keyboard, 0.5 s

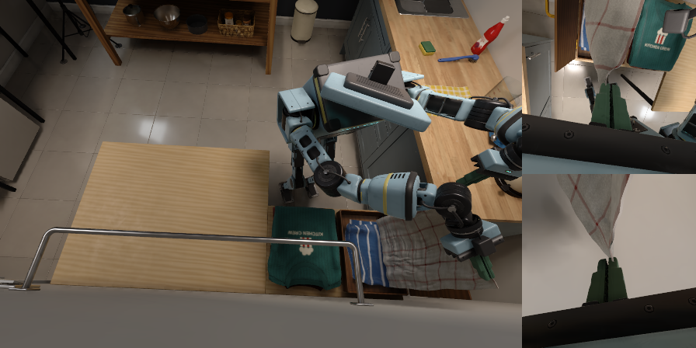R 579 623 24, 48 43 -76, 88 -27 40, 2. L 607 620 267, -22 97 -9, -97 -21 9, 2. Base. Camera 1131, 3 91 42, 100 -4 0

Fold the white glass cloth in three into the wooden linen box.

R> d1 x2 L> d1 x2
